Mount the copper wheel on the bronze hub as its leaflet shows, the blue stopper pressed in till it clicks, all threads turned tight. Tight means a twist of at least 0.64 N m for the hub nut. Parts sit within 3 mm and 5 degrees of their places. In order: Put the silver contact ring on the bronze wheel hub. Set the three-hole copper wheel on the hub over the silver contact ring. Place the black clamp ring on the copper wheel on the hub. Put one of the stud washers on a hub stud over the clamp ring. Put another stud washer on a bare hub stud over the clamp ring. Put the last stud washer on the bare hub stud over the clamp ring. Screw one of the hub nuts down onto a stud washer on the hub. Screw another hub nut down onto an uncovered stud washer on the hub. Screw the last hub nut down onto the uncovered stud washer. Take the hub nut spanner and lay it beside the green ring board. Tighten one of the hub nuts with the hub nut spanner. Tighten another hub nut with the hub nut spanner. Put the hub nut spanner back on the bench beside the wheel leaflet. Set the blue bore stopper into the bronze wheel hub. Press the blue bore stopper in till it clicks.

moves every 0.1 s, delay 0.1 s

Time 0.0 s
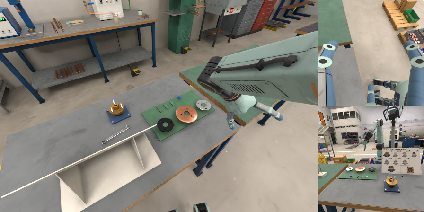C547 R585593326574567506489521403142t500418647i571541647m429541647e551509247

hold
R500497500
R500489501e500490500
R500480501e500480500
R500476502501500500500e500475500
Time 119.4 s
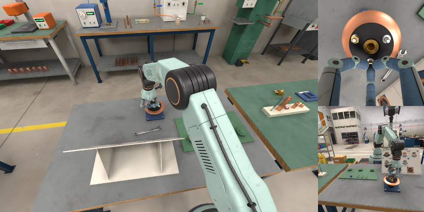C547 R486650387500600500518500402008t500487632i510505632m490505632e520554315

hold
R501501500
R500502500
R500502500
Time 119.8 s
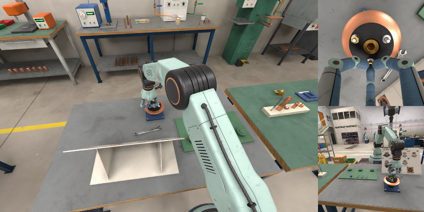C547 R486650387500600500518500402008t500487632i511505632m490504632e520554315

hold
hold
R501500501500523500500t500504496i496497497m506496495
R501500501500546500500t500505495i494497496m507495494
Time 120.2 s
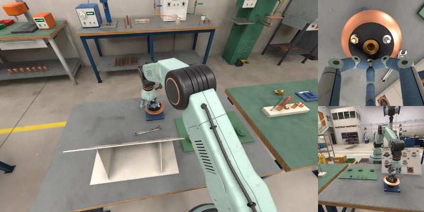C547 R486651387500600500513500401007t500487632i511505632m490505632e520554315

R501500501500554500500t500506496
R501500500500555500500
R501500500500555500500m508495494
R501501500500555500500t500505496
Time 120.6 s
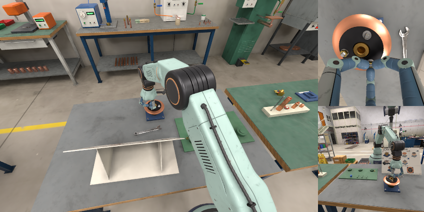C547 R486651387500600500438500422007t500488632i510505632m490505632e520554315

R501501500500555501500
R501501500500556501500
R501501500500556500500
R501501499500555500500
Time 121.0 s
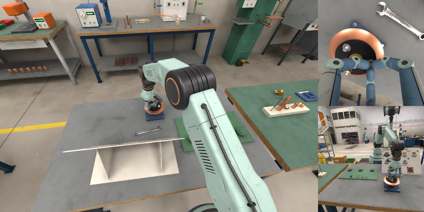C547 R486651388500600500400500494007t500488631i510505632m490505632e520554315

R501501499500555500500
R501501499499556501500
R501501499499555501500
R501501499500555500500
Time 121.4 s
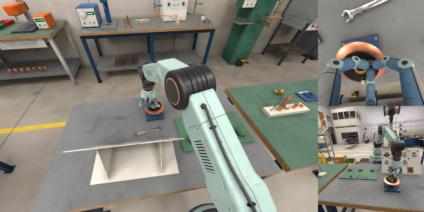C547 R486651388499600500428500569007t500488631i510506632m490505632e520554315

R501501499500555500500
R500501499500555500500
R500501499500555500500
R500501499500555501500
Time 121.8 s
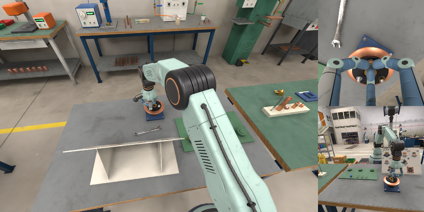C547 R486651388500600500503500600007t500488631i511506632m490505632e520554315

R500501499500554501500
R500501499500555500500
R500501499500555500500
R500501499500555501500
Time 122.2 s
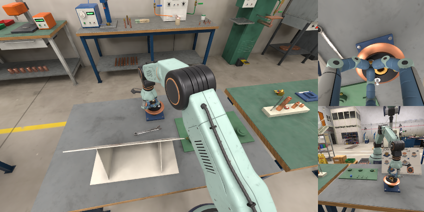C547 R486651388500600500575500566007t500488631i511505632m490505632e520554315

R500501500500555501500
R500501500500555500500
R500501500500555500500
R500501500500554500500
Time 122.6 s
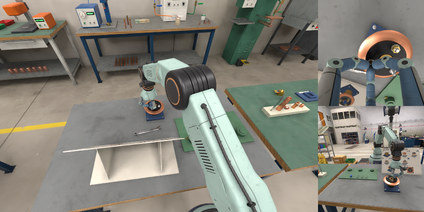C547 R486651388500600500599500488007t500487631i511505632m490505632e520554315

R500501500500555501500
R500501500500551501500
R500501500500532500500
hold
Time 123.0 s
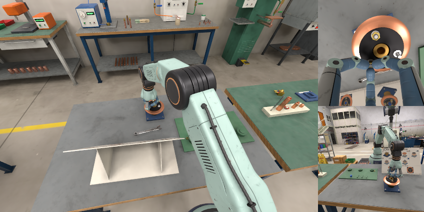C547 R486651387499600500564500423008t500487631i511505632m490505632e520554315

hold
hold
Rt500503499i497498499m504497497
R500500500500495500500t500501500i499500500m501500500
R500501500500475500500t500498500i502501500m498501500
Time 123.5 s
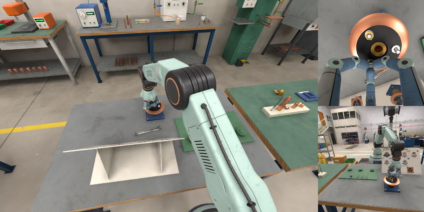C547 R486651387500600500561500421008t500487631i511505632m490505632e520554315

R500501500500454500500t500495500i504502500m496502500
R500501500500445500500i504502500
R500500501500442500500t500498500i503502500m496503500
R500500501500442499500t500499500
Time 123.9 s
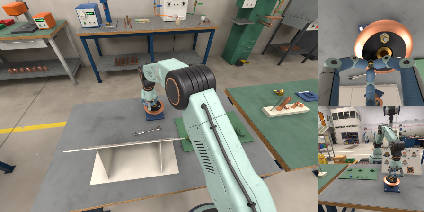C547 R486651387500600500597500477015t500483632i514507632m487506632e520554315

R500500500500443499500t500500501i501502501
R500500499500442500500t500499501m499501501
R500500500500443500500
R500500500500442500500
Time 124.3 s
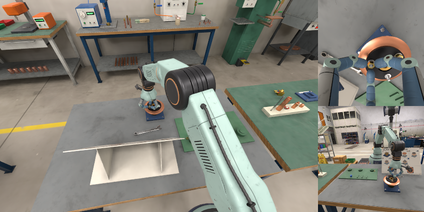C547 R486651387500600500580500560019t500482632i515509633m485508632e520554315

R500501500500442500500
R500500500500442500500
R500500500500443500500
R500500500500443499500
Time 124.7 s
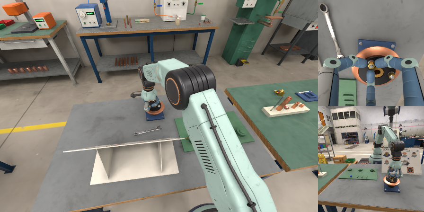C547 R486651387500600500506500600019t500482632i515509633m484509633e520554315

R500501500500442499500
R500500500500442500500
R500500500500443500500
R500500500500442499500
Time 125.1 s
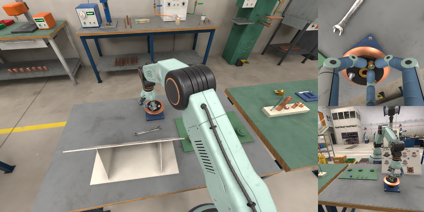C547 R486651387499600500427499569019t500482632i515509633m484509633e520554315

R500501500500443499500
R500501500500443500500
R500500500500442500500
R500500500500442499500
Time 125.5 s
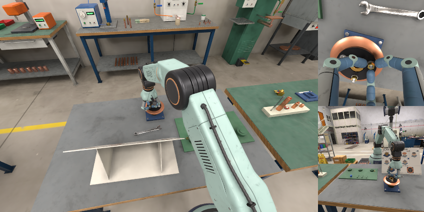C547 R486652387499600500401499489019t500482632i515509633m484509633e520554315

R500500500500442499500
R500500500500442500500
R500500500500447500500
R500500500500467500500
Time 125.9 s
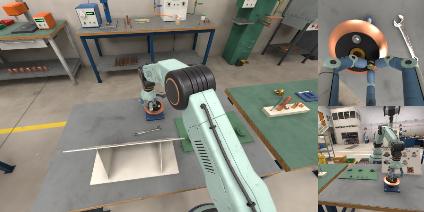C547 R486652387500600500444500417019t500482632i515509633m484509633e520554315

R500500500500488500500
hold
hold
Rt500505500i496497500m505498500
hold
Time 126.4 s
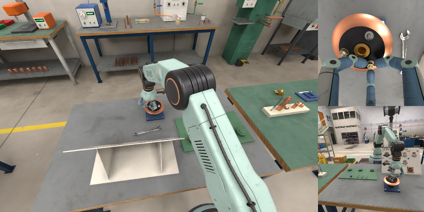C547 R486652387500600500462500408019t500482632i515509633m484509633e520554315

Rt500505500i496497500m505498500
Rt500504500i495497500m505497500
Rt500499500i495497500m500500499
R500501500t500501499i498499498m502499498
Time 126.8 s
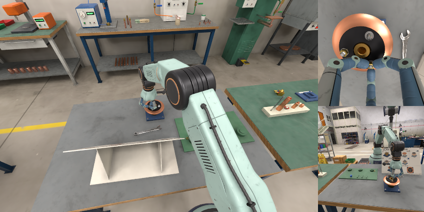C547 R486652387500600500461500408009t500487633i510506634m489507634e520554315

Rt500503497i496498495m506497495
Rt500506497i494497495m508495495
R500500500500504500500t500505497m507496496
R500500500500524500500t500504498
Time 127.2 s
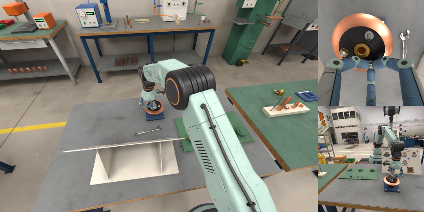C547 R486652387500600500459500409008t500488632i510506632m489506633e520554315

R500500500500546500500
R500501500500556500500m507496495
R500501500500557500500t500505497i493496495m508495495
R500501500500558500500i492495494m509494494
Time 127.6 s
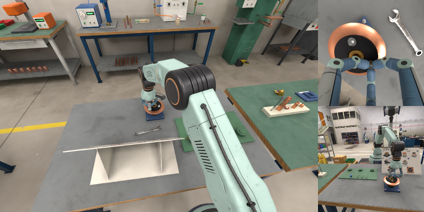C547 R486652387500600500407500463008t500488632i510506632m489506633e520554315

R500501500500558500500t500506496m509494493
R501501500500558501500
R501501500500558501500
R501500500500558500500
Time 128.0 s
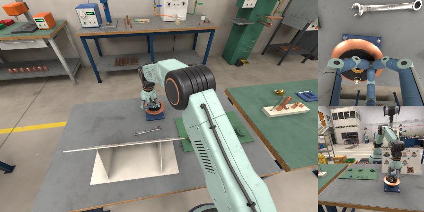C547 R486652387500600500412500548007t500488632i509506632m489506633e520554315

R501500500500557500500
R501501500500557501500
R501501500500558501500
R501501500500558500500
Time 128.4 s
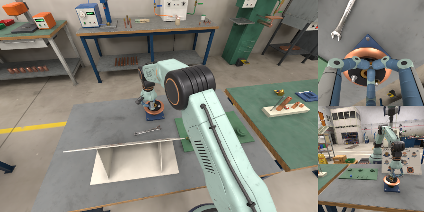C547 R486652388500600500480500598007t500488632i510506632m489506633e520555315

R501501500500558500500
R501501499500558501500
R501501499500558501500
R501501499500557500500
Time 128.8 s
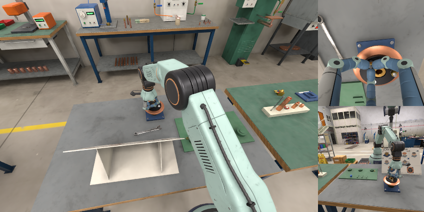C547 R486652388500600500562500578007t500488632i510506632m490506632e520555315

R501501499500558500500
R501501499500557501500
R501501499500557501500
R500501499500558500500
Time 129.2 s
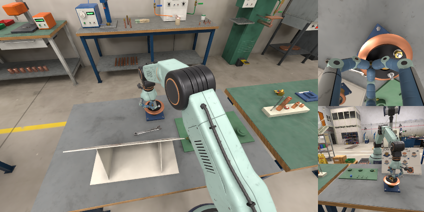C547 R486652388499600500600501503007t500488632i510506632m490506632e520555315

R500501499500558500500
R500501499500557500500
R500501499500554500500
R500501499500534500500
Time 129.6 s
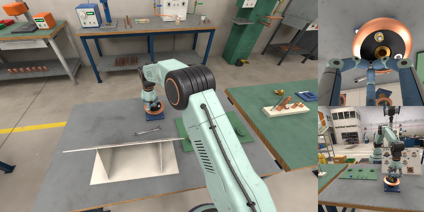C547 R486652388500600500568500427007t500488632i510506632m489506632e520555315

Rt500505497i492494493m509495494
hold
R500501500500500500500
hold
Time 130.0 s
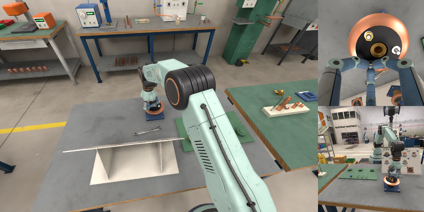C547 R486652387500600500559500420007t500487632i510505632m490506632e520555315

Rt500504498i494496496m507497496
Rt500501499i498498498m502499498
R500501500500495500500t500499500i501500500m499500500
R500501500500475500500t500497500i503502500m497502500
R499500500499453500500t500495500i504503500m496502500
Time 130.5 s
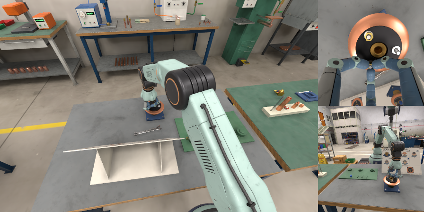C547 R486652387500600500565500424009t500487632i510506632m488506632e520554315

R499500500500443500500m497502500
R500500500500443500500t500498500
R500500500500443500500i502501500m499501500
R500500500500443500500m499501500
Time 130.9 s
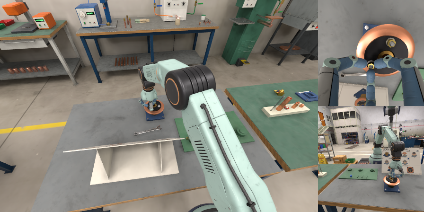C547 R486652387500600500600500498017t500482632i514508632m485508632e520555315

R500500500500443500500
R500500500500443500500
R500500500500443500500
R500500500500443499500
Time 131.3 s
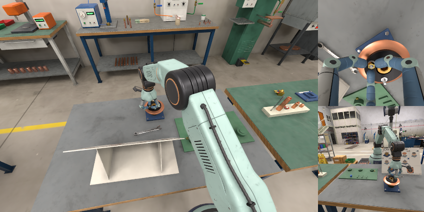C547 R486652387500600500566500575019t500482632i515509632m485509633e520555315

R500500500500443499500t500500501
R500500500500443500500
R500500500500442500500
R500500500500442500500
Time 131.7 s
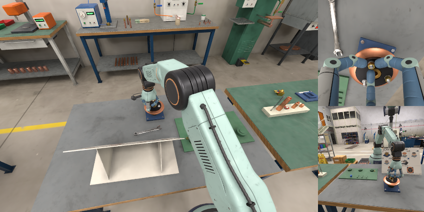C547 R486652387500600500485500599019t500482633i515509632m484509633e520555315

R500500500500443500500
R500500500500442499500
R500500500500442499500
R500500500500443500500
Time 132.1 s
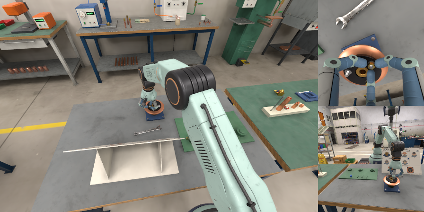C547 R486652387500600500415500552019t500482633i515509632m484509633e520555315

R500500500500443500500
R500500500500443499500
R500501500500442499500
R500501500500443500500
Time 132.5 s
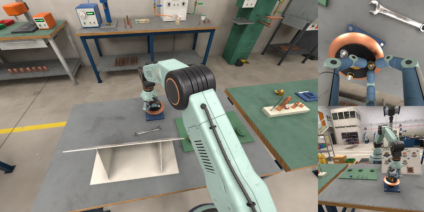C547 R486652387500600500405500468019t500482633i515509632m484509633e520555315

R500500500500443500500
R500499500500446500500
R500500500500467500500
R500500500500488500500
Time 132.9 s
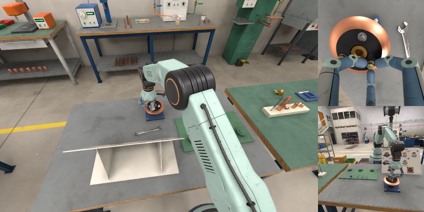C547 R486652387500600500457500410019t500482633i515509632m484509633e520555315

hold
hold
Rt500505500i496498500m504498500
hold
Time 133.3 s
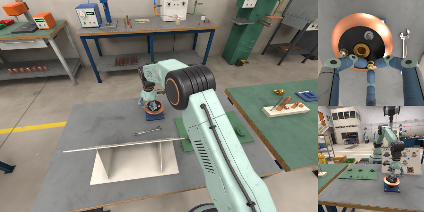C547 R486652387500600500461500408018t500483633i515508632m485508633e520555315

Rt500505500m504498500
Ri496498500m504498500
Rt500499499i496498500m504498500
Ri496497500m500500499
Rt500503498i498499498m503498497
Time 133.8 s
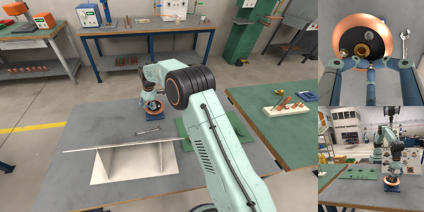C547 R486652387500600500461500408009t500486633i510506633m489506633e520555315

Rt500507497i495497495m506497495
R500501501500504500500
R500501500500524500500t500503499i497498498m504498498
R500501500500546500500m504497498
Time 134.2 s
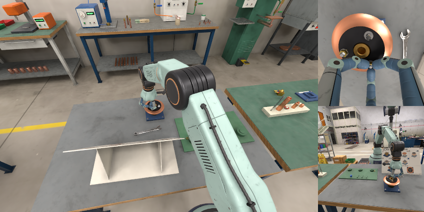C547 R486652387500600500454500411008t500488632i510506632m490507632e520555315

R500501500500556500500
R500501500500558500500t500503498
R500501500500559500500
R500501500500558500500
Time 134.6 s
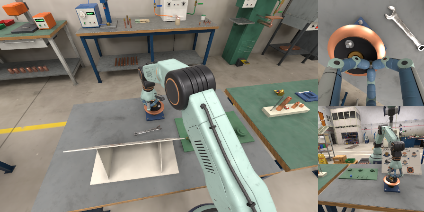C547 R486652387500600500403500474008t500488632i510506632m490507632e520555315

R501501500500557501500
R501501500500558501500
R501501500499558500500
R500501500499557500500
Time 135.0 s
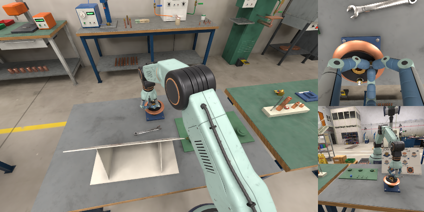C547 R486652388500600500418500558008t500488632i510506632m490507632e520555315

R500502500500557500500
R501502500500558501500
R501501500500558501500
R501501500500558500500
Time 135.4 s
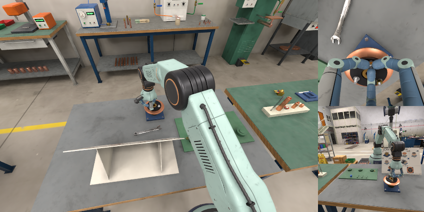C547 R486652388499600500491500600008t500488632i510506632m490507632e520555315

R501502499500558500500i496499497
R500502499500557500500
R500501500500558500500
R500501500500558500500
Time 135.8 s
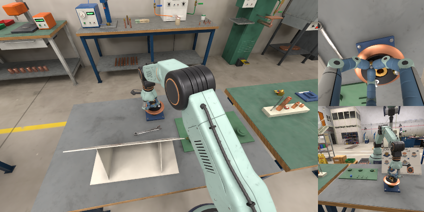C547 R486652388500600500571500571008t500488632i510506632m490507632e520555315

R501501500500557501500
R501501500500557501500
R500501500500558500500
R500501499500558500500
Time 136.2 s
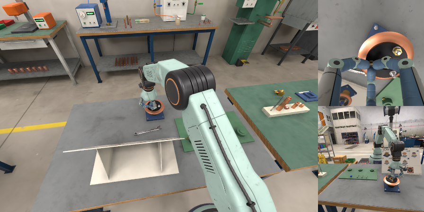C547 R486652388499600500600501491008t500488632i510506632m490506632e520555315

R500501499500558500500
R500502500500553500500
R500502500500533500500
R500501500500512500500
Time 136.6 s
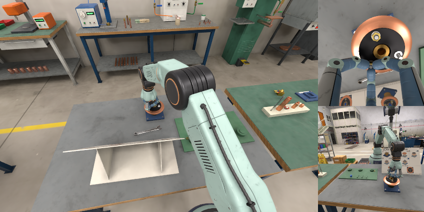C547 R486652388500600500563500422008t500488632i510506631m490506632e520555315

Ri496499499m504498498
R500501500500500500500
hold
Ri497499499m503499498
Rt500501499i499500499m501500499
